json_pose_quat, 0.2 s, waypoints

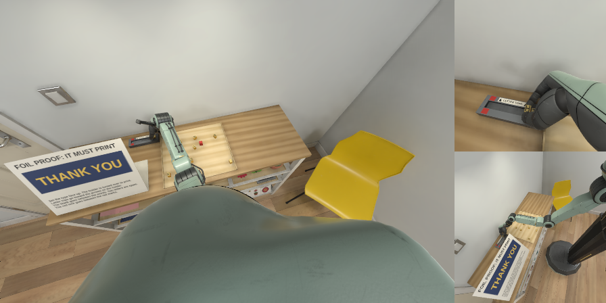R 794 206 43, -3 55 -83, 97 -17 -15, 5, tips 20 38 149, 21 73 151, 8 53 78, -13 51 69. Base. Camera 94 -24 791, 49 -18 -85, -35 -94 0
{"arm": {"position": [0.794, 0.206, 0.043], "rotation": [0.235, -0.745, -0.601, -0.167], "gripper": 0.005, "thumb": [0.020, 0.038, 0.149], "index": [0.021, 0.073, 0.151], "middle": [0.008, 0.053, 0.078], "ring": [-0.013, 0.051, 0.069]}, "base": [0.000, 0.000, 0.000]}

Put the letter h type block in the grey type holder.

{"arm": {"rotation": [0.226, -0.743, -0.605, -0.178], "gripper": 0.000, "thumb": [0.021, 0.047, 0.147], "index": [0.022, 0.065, 0.148]}}
